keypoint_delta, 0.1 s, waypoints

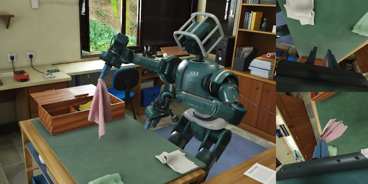R -166 378 1333, -43 85 -30, 70 52 49, 2. L 75 545 1135, -28 89 37, -81 -2 -58, 33. Base. Camera 764, 1 32 95, 100 -3 0

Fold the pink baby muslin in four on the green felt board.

R497493499501500500494496495 L504501491499497508500496507 B500500500
